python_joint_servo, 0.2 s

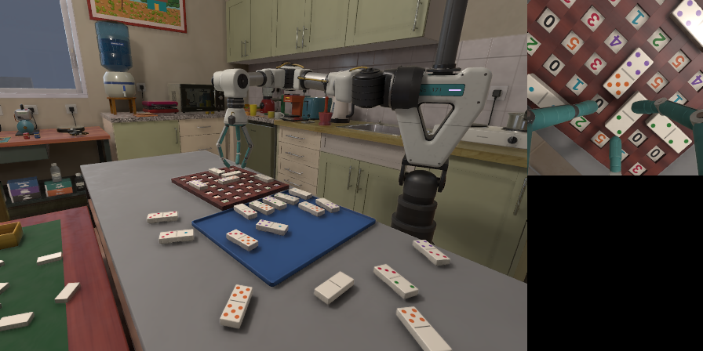R joints 79 114 -77 105 -85 85 -98, 283 -594 68, 0 -1 -100, -1 -100 1, 47, tips 0 -31 200, 25 15 199, -25 15 199. Torso joints 278. Base. Camera 1035 11 330, -80 -52 -30, -55 84 2
arm.servo_j([1.374, 1.996, -1.353, 1.835, -1.481, 1.488, -1.707])
arm.gripper.move(0.047)
arm.move_thumb(0.000, -0.031, 0.200)
arm.move_index(0.025, 0.015, 0.199)
arm.move_middle(-0.025, 0.015, 0.199)
torso.move(0.278)
base.move(0.000, 0.000, 0.000)

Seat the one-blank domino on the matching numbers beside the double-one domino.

arm.servo_j([1.382, 1.989, -1.329, 1.945, -1.471, 1.506, -1.808])
arm.gripper.move(0.048)
arm.move_index(0.026, 0.015, 0.199)
arm.move_middle(-0.026, 0.015, 0.199)
